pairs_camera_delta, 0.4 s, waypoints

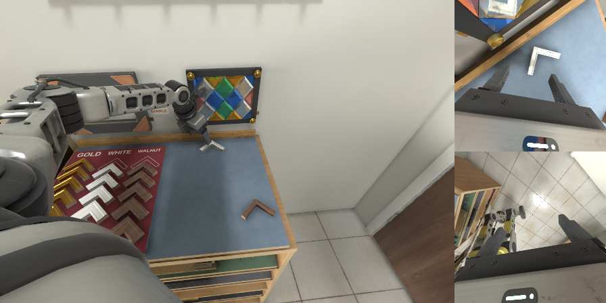R 440 209 47, 0 73 68, 82 39 -42, 110. L -104 -58 734, 20 54 82, 76 44 -48, 81. Base. Head 35 43. Camera 545, 0 -73 -68

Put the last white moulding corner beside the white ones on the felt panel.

R: position x=+0 y=+0 z=+0 | L: position x=+56 y=+7 z=+24 rotation rx=+0.8 ry=+0.4 rz=+0.0 | base forward=+0 left=+0 turn_left=+0.0
